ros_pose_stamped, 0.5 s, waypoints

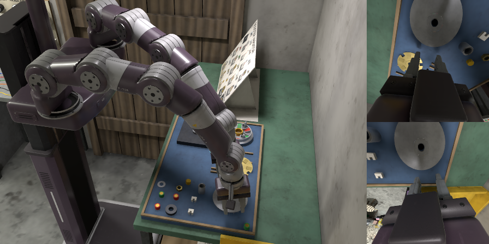R 590 -235 923, 10 3 -99, 96 26 10, 40. L 550 -92 920, 10 2 -99, -96 -26 -10, 40. Base. Camera 606 -933 1849, -18 74 -65, 98 22 -2
right_pose: {position: {x: 0.5898, y: -0.2345, z: 0.9235}, orientation: {x: 0.608, y: 0.792, z: 0.041, w: 0.032}}
right_gripper: {position: 0.0399}
left_pose: {position: {x: 0.5504, y: -0.0915, z: 0.9202}, orientation: {x: -0.793, y: 0.607, z: -0.033, w: 0.040}}
left_gripper: {position: 0.0396}
base: {forward: 0.0000, left: 0.0000, turn_left: 0.000}

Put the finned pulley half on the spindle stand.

right_pose: {position: {x: 0.5913, y: -0.2321, z: 0.8895}, orientation: {x: 0.608, y: 0.792, z: 0.041, w: 0.032}}
left_pose: {position: {x: 0.5536, y: -0.0969, z: 0.8902}, orientation: {x: -0.793, y: 0.607, z: -0.033, w: 0.040}}
base: {forward: 0.0005, left: 0.0002, turn_left: -0.001}
